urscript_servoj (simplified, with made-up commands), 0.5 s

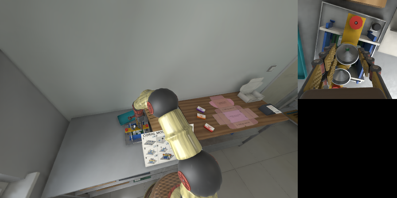R joints -21 23 34 84 0 39 85, 586 212 988, 0 0 -100, -91 -42 0, 47. Torso joints 338. Base. Camera 61 186 1833, 71 -8 -70, -10 -99 0
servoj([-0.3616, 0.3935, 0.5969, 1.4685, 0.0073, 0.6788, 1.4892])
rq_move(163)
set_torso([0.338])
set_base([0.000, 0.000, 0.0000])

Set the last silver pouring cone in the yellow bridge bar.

servoj([-0.3612, 0.3966, 0.5980, 1.4669, 0.0062, 0.6758, 1.4898])
rq_move(140)
set_base([0.000, 0.000, 0.0002])
